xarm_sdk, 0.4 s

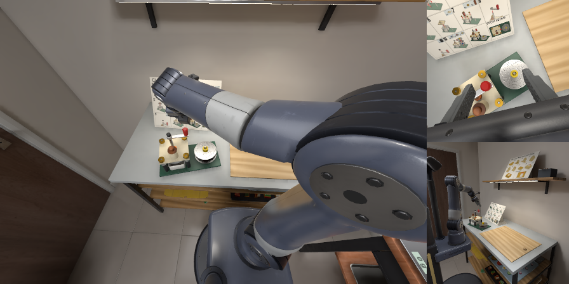R 425 252 306, 50 -4 -86, -8 -100 0, 80. Base. Camera 16 156 680, 62 2 -78, 3 -100 0
arm.set_servo_cartesian([424.9, 251.8, 305.6, -179.9, -30.3, -4.5])
arm.set_gripper_position(615)
base.move(0.0, 0.0, 0.0)

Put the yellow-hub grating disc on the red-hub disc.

arm.set_servo_cartesian([398.6, 295.0, 331.8, -180.0, -30.3, -4.6])
base.move(0.0, 0.1, 0.0)
